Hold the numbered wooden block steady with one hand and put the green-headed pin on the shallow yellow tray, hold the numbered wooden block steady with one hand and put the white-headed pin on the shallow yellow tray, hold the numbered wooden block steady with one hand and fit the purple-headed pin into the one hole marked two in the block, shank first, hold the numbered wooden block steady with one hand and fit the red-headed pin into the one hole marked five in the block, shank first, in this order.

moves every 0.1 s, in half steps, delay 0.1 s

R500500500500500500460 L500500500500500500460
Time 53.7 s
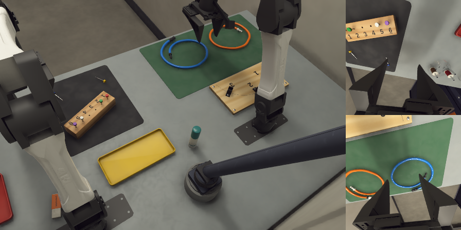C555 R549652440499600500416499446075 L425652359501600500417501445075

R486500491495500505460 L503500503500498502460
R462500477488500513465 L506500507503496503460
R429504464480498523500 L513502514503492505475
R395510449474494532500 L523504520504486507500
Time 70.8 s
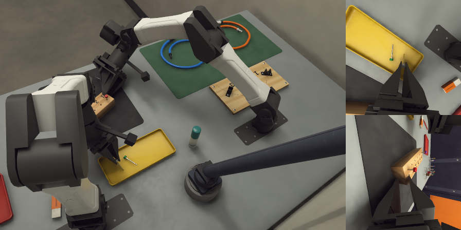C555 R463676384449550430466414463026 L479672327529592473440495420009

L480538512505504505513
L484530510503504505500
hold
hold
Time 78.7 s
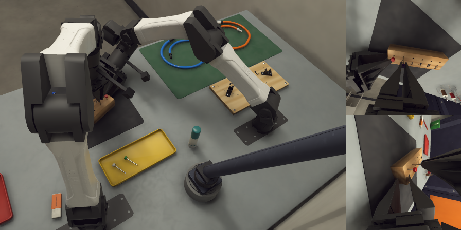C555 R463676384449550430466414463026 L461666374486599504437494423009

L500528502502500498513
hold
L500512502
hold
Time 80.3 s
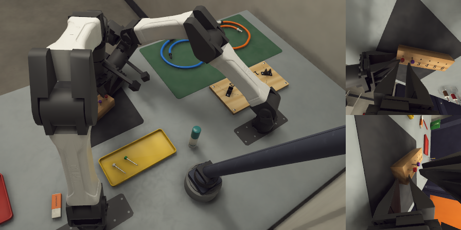C555 R463676384449550430466414463026 L464665379486599504439494421022

hold
hold
L497500497
hold
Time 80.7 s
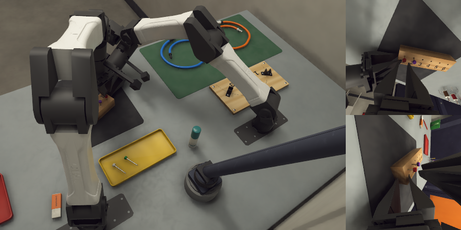C555 R463676384449550430466414463026 L465665380485599504439495421022

hold
hold
L497514507503498503500
R502548510 L499526515505500503500
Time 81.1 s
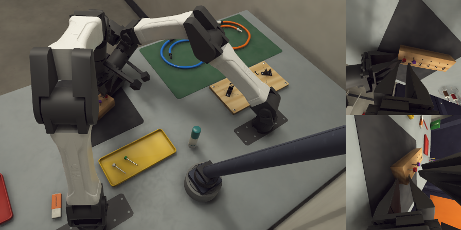C555 R463676384449550430466414463026 L465665380485599504439494421022

L500536508
L501534504501500504500
L498524502
hold
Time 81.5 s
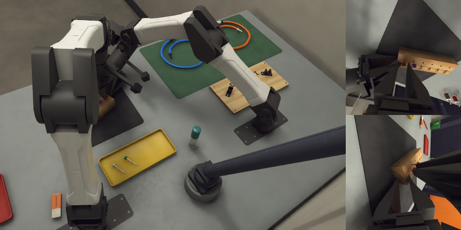C555 R463676384449550430466414463026 L465668379485599504439494421022

L497508505
L497504505502498502487
hold
hold
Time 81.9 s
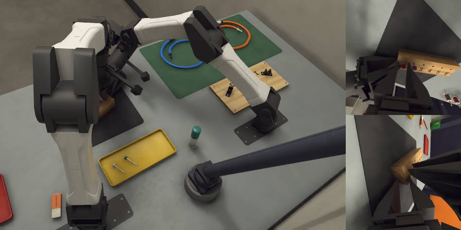C555 R463676384449550430466414463026 L465670379485599504439494421018

L499502504502498500497
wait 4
L502492498500498500500
L500482492498498500500
L500470490496498501500
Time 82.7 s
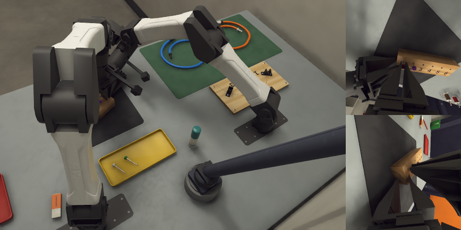C555 R463676384449550430466414463026 L465670379484599504439493421009

L499458486
L501452484
L500446482494500499500
L499440484496502499500
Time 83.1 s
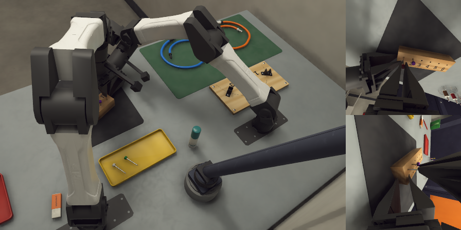C555 R463676384449550430466414463026 L465664379484599504439494421009

L492438483498504498500
L477452468502508498500
L458472448505508497500
L439488419505508497500
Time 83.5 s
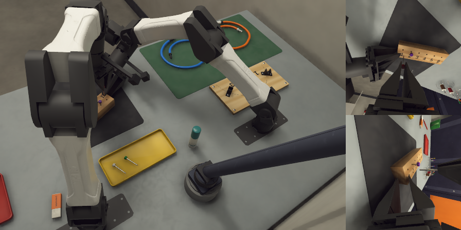C555 R463676384449550430466414463026 L463656377484599506439495421009

L431500407
L437510417505506497500
L449522433506504499500
L466528458
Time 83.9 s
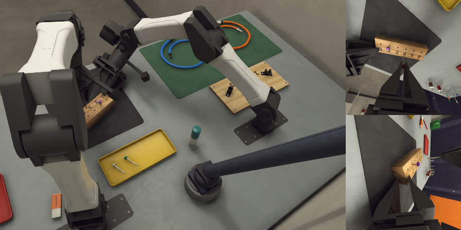C555 R463676384449550430466414463026 L453656362485599505440495420009

L483528479506504499500
L492524493503502497500
L498518500502502498500
hold
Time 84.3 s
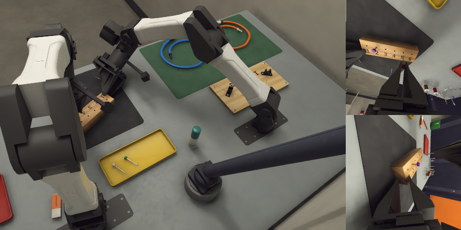C555 R463676384449550430466414463026 L450661357486599505439495421009

hold
hold
hold
L502506508504496499500
L500510510506490501500
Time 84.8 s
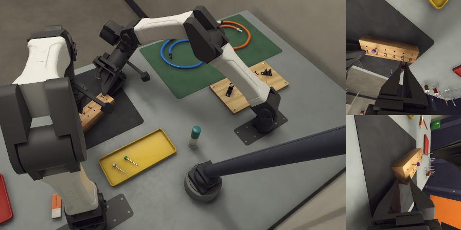C555 R463676384449550430466414463026 L450661357486599505439495421009

L502512508
L501512506504490499500
L502512502502494500500
L502512498500496500500
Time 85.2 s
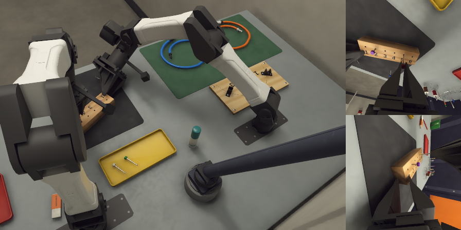C555 R463676384449550430466414463026 L450663357486599505442496419009

L502512498
L500512502
hold
hold
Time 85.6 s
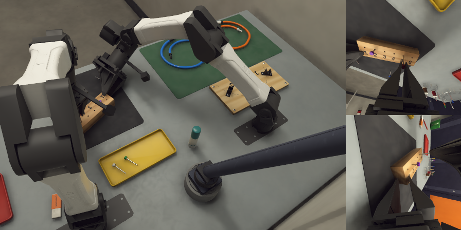C555 R463676384449550430466414463026 L450664356486599505442496419009

L499500504502496500500
L499492506
L498492511
L499494513504496499500
L499500506
L502504500
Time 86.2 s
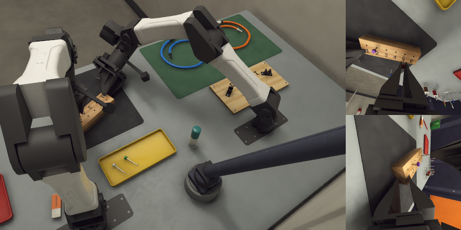C555 R463676384449550430466414463026 L450663358485599506443497418009

L503506497498498498500
L503508493
L503510495
L502512498
